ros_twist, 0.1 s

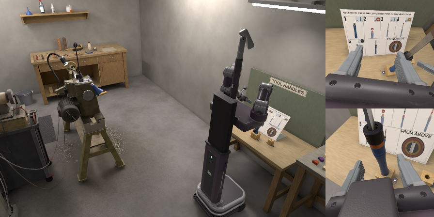R 445 59 241, 75 49 -45, 55 -84 -1, 70. L 449 240 407, 81 -22 -55, -26 -96 0, 66. Base. Camera -1380 -1201 1524, 42 76 -49, 88 -48 0

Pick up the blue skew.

right_twist: {linear: {x: 0.013, y: 0.006, z: -0.026}, angular: {x: 0.19, y: -0.35, z: 0.01}}
right_gripper: {position: 0.070}
left_twist: {linear: {x: 0.000, y: 0.000, z: 0.000}, angular: {x: 0.00, y: 0.00, z: 0.00}}
left_gripper: {position: 0.066}
cmd_vel: {linear: {x: 0.000, y: 0.000}, angular: {z: 0.00}}
